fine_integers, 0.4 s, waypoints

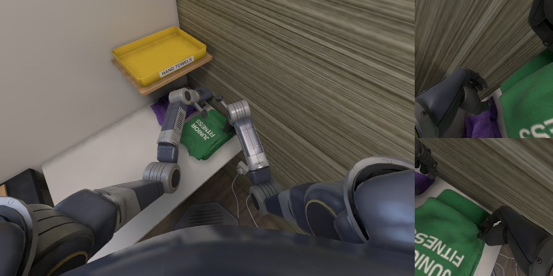R 497 -146 879, -5 38 -92, 61 -72 -33, 0, tips 16 37 125, 21 52 126, 7 53 126, -12 47 122, -28 49 109. L 651 -56 915, 32 -5 -95, -58 78 -24, 31, tips 15 -24 124, 21 -70 125, 4 -70 125, -12 -70 122, -27 -72 109. Base. Head -6 60. Camera 100 -8 1509, 49 -5 -87, -11 -99 0
49749,-14553,87944,-26025,-9073,-1171,17,1587,3703,12546,2147,5176,12609,715,5265,12637,-1204,4719,12177,-2780,4888,10895,65057,-5622,91459,-9394,26833,-2213,3096,1476,-2413,12431,2092,-6997,12526,401,-7022,12505,-1246,-7039,12185,-2734,-7244,10921,0,0,0,-1060,10477

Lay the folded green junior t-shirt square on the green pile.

49755,-14603,88147,-25845,-8655,-2348,0,2233,8539,9576,1839,2421,11194,485,3792,11827,-1201,4708,12174,-2782,4882,10895,64544,-5846,91388,-9529,27059,-1777,3104,1467,-2410,12437,2116,-7026,12527,404,-7029,12502,-1243,-7090,12181,-2710,-7259,10874,-1,4,2,-1060,10477
